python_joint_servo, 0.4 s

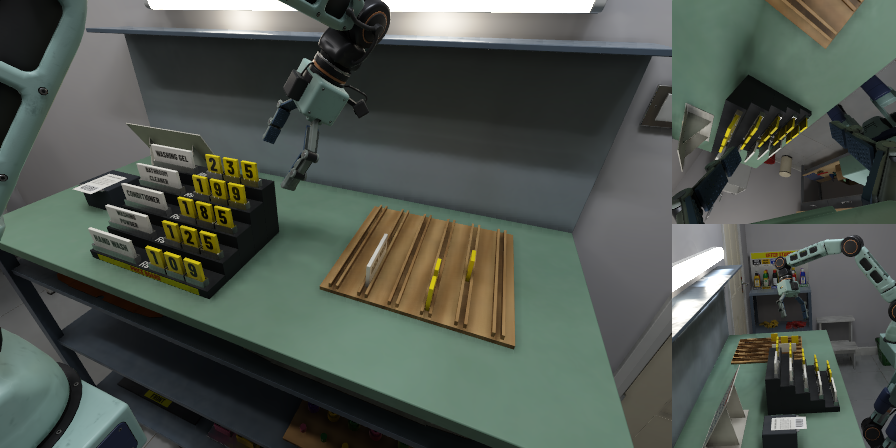R joints 19 32 -2 77 25 93 18, 510 -56 259, -16 51 -85, -70 -67 -26, 138. Torso joints 372. Base. Camera -7 -391 505, 78 32 -53, 39 -92 1
arm.servo_j([0.340, 0.555, -0.029, 1.340, 0.442, 1.619, 0.308])
arm.gripper.move(0.138)
torso.move(0.372)
base.move(0.000, 0.000, 0.000)

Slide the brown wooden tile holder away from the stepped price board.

finish()
